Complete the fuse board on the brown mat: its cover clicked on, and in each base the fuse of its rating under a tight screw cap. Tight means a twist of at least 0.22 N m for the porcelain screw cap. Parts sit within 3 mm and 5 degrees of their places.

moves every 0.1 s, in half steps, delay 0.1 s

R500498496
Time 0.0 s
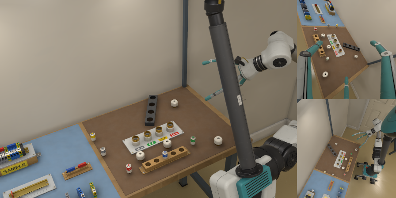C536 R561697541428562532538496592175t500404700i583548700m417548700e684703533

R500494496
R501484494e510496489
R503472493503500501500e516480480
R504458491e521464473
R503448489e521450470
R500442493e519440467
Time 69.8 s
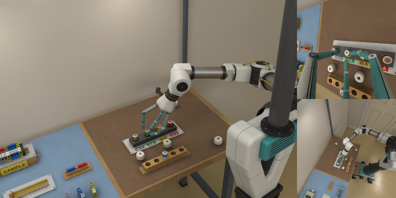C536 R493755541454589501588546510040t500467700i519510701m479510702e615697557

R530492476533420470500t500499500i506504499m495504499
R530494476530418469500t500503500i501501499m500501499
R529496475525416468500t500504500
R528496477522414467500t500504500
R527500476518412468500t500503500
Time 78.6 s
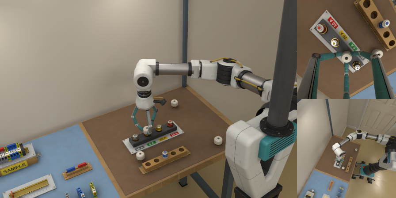C536 R490758544501600501424501435030t500479698i518511699m481511698e578688549

R501498497500552500500
R501498497500518500500
hold
hold
hold
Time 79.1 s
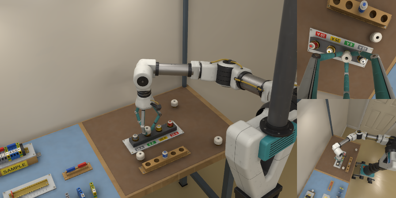C536 R490758544501600500404501473030t500479698i518512699m481511698e578689549

R498498497500498500500t500508498i488493496m512493496
R498498497500488500500t500499500i500500501m500500501
R499498498500448500500i501500500m499501500
R499498498500402500500t500499500i501501500m499501500
R499498498500370500500t500499500i502501500m499502500
R501498497498356501500m499501500
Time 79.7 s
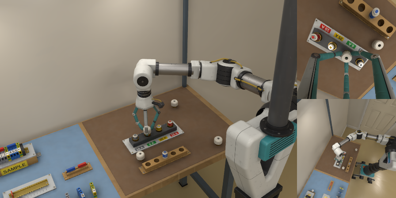C536 R489758544501600500419501441035t500477699i520513699m479512699e578689549

R501496497498352501500t500499500i501500500
R501496497500350500500
R498496497500350500500i501500500
R498498497500350500500t500499500i501500500m499500500
R499500498500350500500t500498500i502500500m499501500
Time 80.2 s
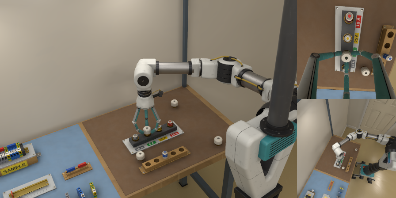C536 R489757544500600500515500401037t500475699i521513699m478513699e578686550

R501498497500350500500
R501496497500352500500m499501500
R501496497500352500500t500499500i501500500
R499498498500350500500t500499500
R499498498500350500500t500499500
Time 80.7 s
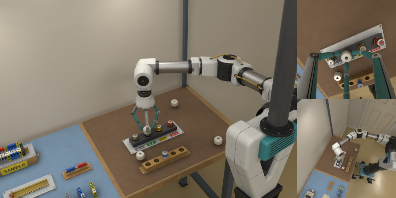C536 R489757544500600500595500468041t500473699i523513699m477514699e578684550

R501498497500350500500t500500501
R501498497500350500500
R501498497500350500500
R499496498500352500500
R498496497500352500500
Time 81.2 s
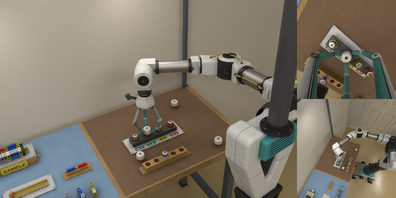C536 R490757544500600500563500578042t500473700i523513699m477514699e578682551

R500498496498350501500
R500498496500350500500
R501498497500350500500
R499498498500350500500
R499498498500350500500
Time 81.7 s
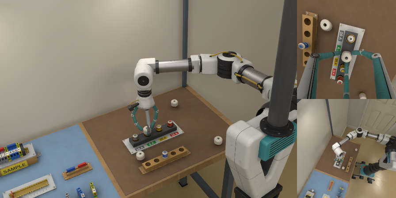C536 R489757544500600500470500595042t500473700i523513699m477514699e578680551

R499498498500352500500
R501496497500360500500
R501496497500400500500
R501498497500446500500
hold
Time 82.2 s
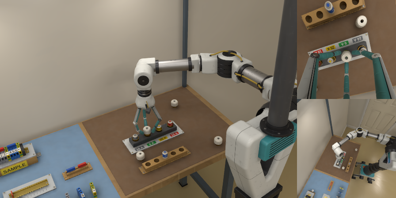C536 R489757544500600500405500530042t500473700i523513699m477514699e578679551

hold
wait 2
R499496498502502499500t500505500i496498500m503498500
R498496497502504499500
R498496497500508500500t500506499i496498500m503498500
R500498496500512500500t500501499i496498500m503498500
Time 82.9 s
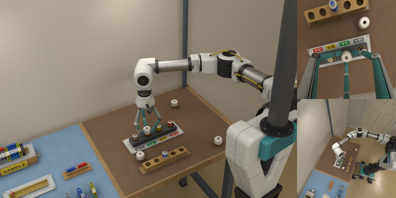C536 R489757544500600500404500527036t500476700i521512699m479512699e578679551

R501498497500530500500t500501500i500501500m503498501
R501498497500554500500t500504499i496498499m503498499
R501498497500588500500t500512497i486493496m512492496
R501500497500616500500t500518494i478487492m519487492
R499498498500634500500t500514496i482490494m515489494
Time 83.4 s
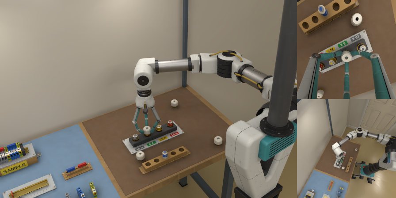C536 R489757544500600500416500554032t500478699i520511699m481512699e578680551

R499498498500642500500m515489494
R499498498500644500500m515488494
R501498497500644500500t500514496i482491493m516488494
R501498497500644500500i481491493
R501498497502644499500i481490493m517487494
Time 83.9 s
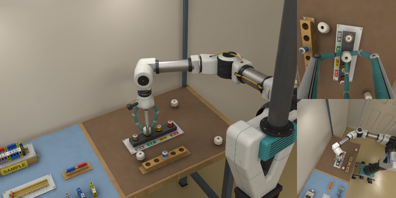C536 R489757544500600499501501600031t500479699i519510699m481512699e578681551

R501498497502644499500t500515496i480490493m517487493
R501498497500644500500m518487493
R501498497500644500500t500516495i479490492
R501498497500644500500i479489492m519486492
R500498496500644500500i478489492
